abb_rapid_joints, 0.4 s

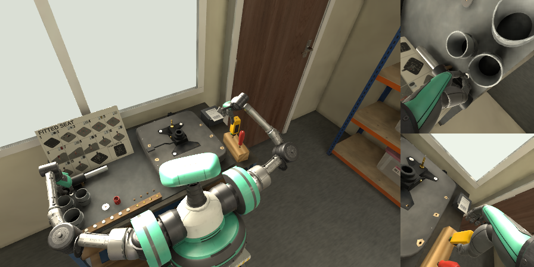R joints 107 87 -52 112 -102 96 -155, 491 -430 1015, -2 -14 -99, 99 -14 0, 62, tips 15 9 124, 21 85 126, 4 86 125, -12 86 122, -28 87 110. L joints 102 61 -74 68 81 -82 -94, 642 498 822, 31 60 -74, -3 78 62, 0, tips 32 -78 95, 29 -110 121, 5 -40 64, -10 -38 59, -22 -37 55. Torso joints 109. Base. Camera -295 251 1914, 60 -38 -71, -52 -85 2
T_ROB_R: MoveAbsJ [106.5,86.5,-51.6,111.7,-102.3,95.9,-154.6], vmax, fine, tool0;
T_ROB_R: g_MoveTo 62.0;
T_ROB_R: Set_thumb [14.6,8.6,124.3];
T_ROB_R: Set_index [21.0,85.3,125.6];
T_ROB_R: Set_middle [4.1,85.8,125.3];
T_ROB_R: Set_ring [-12.4,85.9,121.7];
T_ROB_R: Set_little [-27.8,87.5,109.8];
T_ROB_L: MoveAbsJ [101.6,61.4,-74.0,68.1,81.3,-82.3,-93.8], vmax, fine, tool0;
T_ROB_L: g_MoveTo 0.0;
T_ROB_L: Set_thumb [32.4,-78.3,94.7];
T_ROB_L: Set_index [28.7,-109.7,121.2];
T_ROB_L: Set_middle [5.1,-40.1,63.7];
T_ROB_L: Set_ring [-9.7,-37.9,58.7];
T_ROB_L: Set_little [-22.1,-37.0,54.6];
Set_torso [108.6];
Set_base [0.0,0.0,0.0];

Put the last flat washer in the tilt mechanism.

T_ROB_R: MoveAbsJ [106.6,86.5,-51.6,111.7,-102.3,95.9,-154.6], vmax, fine, tool0;
T_ROB_R: g_MoveTo 62.1;
T_ROB_R: Set_thumb [14.7,8.4,124.3];
T_ROB_R: Set_index [20.9,85.5,125.6];
T_ROB_R: Set_middle [4.1,85.6,124.9];
T_ROB_R: Set_ring [-12.4,85.8,121.7];
T_ROB_R: Set_little [-28.4,89.9,108.9];
T_ROB_L: MoveAbsJ [101.4,61.5,-74.0,69.0,81.2,-82.3,-93.1], vmax, fine, tool0;
T_ROB_L: Set_thumb [32.3,-78.5,94.5];
T_ROB_L: Set_index [28.9,-110.3,121.8];
T_ROB_L: Set_middle [5.1,-39.7,64.2];
T_ROB_L: Set_ring [-9.7,-38.0,58.6];
T_ROB_L: Set_little [-21.8,-37.1,54.8];
